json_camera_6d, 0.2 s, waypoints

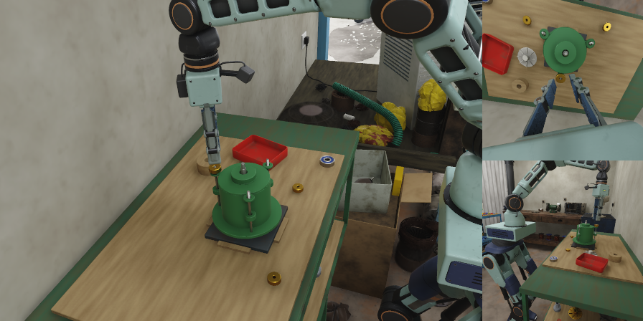R -57 -25 868, 8 82 56, 6 56 -83, 35. Base. Camera 683, -7 -82 -57
{"arm": {"position": [-0.057, -0.025, 0.868], "rotation": [0.995, -0.099, 0.008, 0.062, 0.559, -0.827], "gripper": 0.035}, "base": [0.000, 0.000, 0.000]}

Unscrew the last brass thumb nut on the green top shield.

{"arm": {"position": [-0.058, -0.011, 0.884], "rotation": [0.997, -0.040, -0.061, -0.027, 0.575, -0.818], "gripper": 0.035}, "base": [0.000, 0.000, 0.000]}
